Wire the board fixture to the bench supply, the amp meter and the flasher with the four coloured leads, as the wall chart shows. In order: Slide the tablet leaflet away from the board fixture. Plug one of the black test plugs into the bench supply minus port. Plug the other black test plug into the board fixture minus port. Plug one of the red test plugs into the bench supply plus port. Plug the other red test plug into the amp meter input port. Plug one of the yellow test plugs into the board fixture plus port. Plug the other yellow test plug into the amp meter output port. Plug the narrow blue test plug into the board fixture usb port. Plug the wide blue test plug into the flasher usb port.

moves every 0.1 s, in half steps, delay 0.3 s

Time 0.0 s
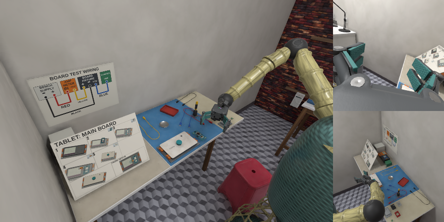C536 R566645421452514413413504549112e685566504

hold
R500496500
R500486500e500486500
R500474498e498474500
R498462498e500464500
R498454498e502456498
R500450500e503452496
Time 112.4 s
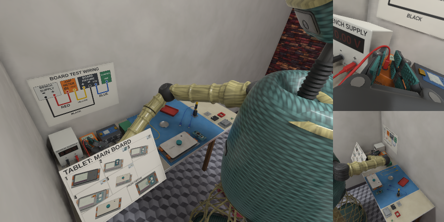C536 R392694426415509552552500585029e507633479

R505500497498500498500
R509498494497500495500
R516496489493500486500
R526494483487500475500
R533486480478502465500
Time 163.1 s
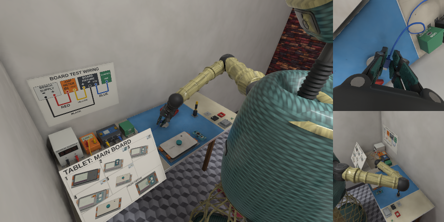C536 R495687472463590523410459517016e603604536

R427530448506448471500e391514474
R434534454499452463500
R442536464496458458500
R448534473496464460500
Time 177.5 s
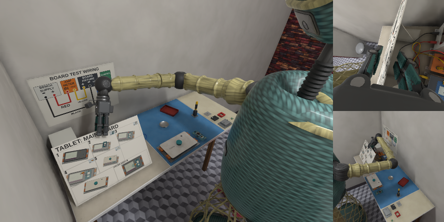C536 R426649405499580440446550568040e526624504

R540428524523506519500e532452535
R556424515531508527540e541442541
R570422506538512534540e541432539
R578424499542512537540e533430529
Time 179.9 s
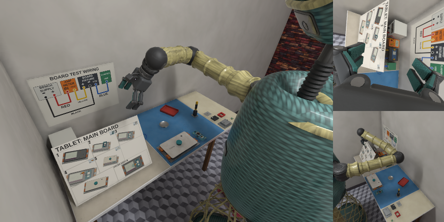C536 R460605414443582503457467584112e540588518

done
